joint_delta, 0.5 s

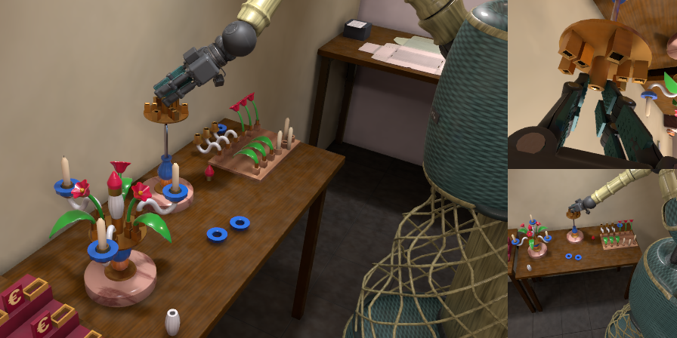R joints 133 12 35 102 -126 -30 -74, 904 12 316, 77 17 -62, -21 98 -1, 21. Torso joints 664. Base. Camera 726 1263 885, -4 -85 -53, -100 0 8

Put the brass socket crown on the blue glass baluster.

R484522504501449547482479 B500500500
